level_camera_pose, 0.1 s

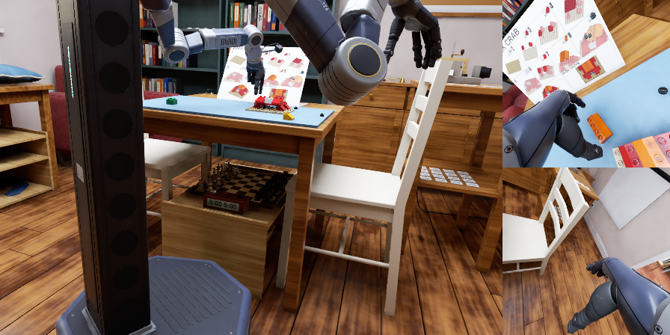R 359 -18 844, 0 100 0, 91 0 42, 96, tips 15 -12 123, 21 106 124, 4 106 125, -13 107 122, -28 104 102. L 37 121 1488, 0 100 -4, -21 -4 -98, 57, tips 15 2 124, 15 -96 125, 6 -44 74, -10 -41 66, -21 -39 59. Base. Camera 912, 2 30 96, 100 -5 0
R590496461500600500591500542096t500500500i500500500m500500500r500500500l500500500 L509530622500600496479496402057t500500500i500500500m500500500r500500500l500500500 B500500500

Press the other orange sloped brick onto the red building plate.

L509534622499600497479497402057
